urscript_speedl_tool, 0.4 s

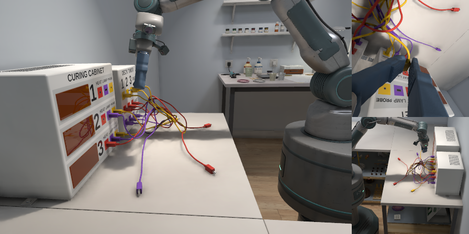R -115 105 682, -13 93 -35, 25 -31 -92, 12. Base. Camera 314, -1 30 96, 100 3 0

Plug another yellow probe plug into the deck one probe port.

speedl(in_tool([-0.063, -0.026, -0.003, 0.02, -0.62, 0.59]), a=5)
rq_move(255)
set_base([0.000, 0.000, 0.000])
